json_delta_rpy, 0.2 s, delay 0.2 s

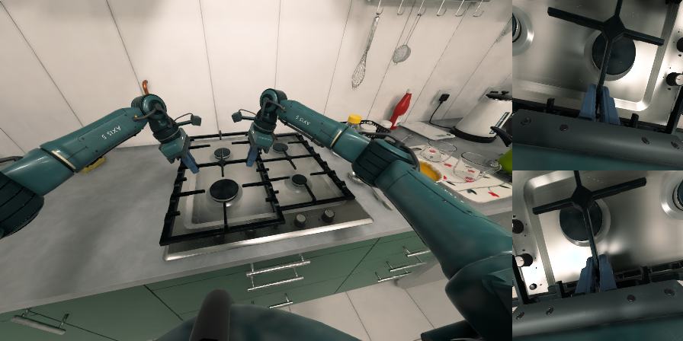R 590 -85 115, 0 35 -94, 100 0 0, 8. L 591 96 114, 0 -32 -95, -100 0 0, 8. Base. Head -11 38. Camera 116 -17 452, 77 -15 -62, -19 -98 0

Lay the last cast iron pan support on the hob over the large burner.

{"right": {"position": {"x": 4.9, "y": -0.2, "z": 1.3}, "rotation": {"roll": 0.3, "pitch": -0.6, "yaw": -0.4}, "grip": 0.00}, "left": {"position": {"x": 3.1, "y": 0.3, "z": 0.4}, "rotation": {"roll": 0.2, "pitch": -0.2, "yaw": -0.2}, "grip": 0.00}}
